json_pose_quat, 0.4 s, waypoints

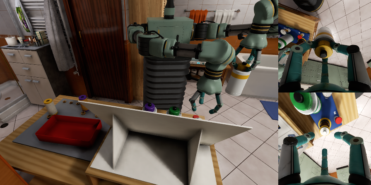R 564 82 229, 0 -1 -100, -26 96 -1, 61, tips 0 -39 146, 33 19 147, -33 19 147. L 420 303 353, -1 0 -100, -56 83 0, 37, tips 0 25 145, 24 -14 146, -24 -13 146. Base. Camera 1042 -191 626, -83 0 -55, 1 100 -2
{"right": {"position": [0.564, 0.082, 0.229], "rotation": [0.003, 0.133, -0.991, 0.004], "gripper": 0.061, "thumb": [0.000, -0.039, 0.146], "index": [0.033, 0.019, 0.147], "middle": [-0.033, 0.019, 0.147]}, "left": {"position": [0.420, 0.303, 0.353], "rotation": [0.003, 0.293, -0.956, 0.000], "gripper": 0.037, "thumb": [0.000, 0.025, 0.145], "index": [0.024, -0.014, 0.146], "middle": [-0.024, -0.013, 0.146]}, "base": [0.000, 0.000, 0.000]}

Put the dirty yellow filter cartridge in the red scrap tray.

{"right": {"position": [0.565, 0.083, 0.229], "rotation": [-0.001, 0.134, -0.991, 0.002], "index": [0.034, 0.019, 0.147]}, "left": {"position": [0.420, 0.300, 0.354], "rotation": [0.003, 0.293, -0.956, -0.001], "gripper": 0.023, "thumb": [0.001, -0.006, 0.127], "index": [-0.020, 0.009, 0.111], "middle": [0.019, 0.007, 0.114]}}
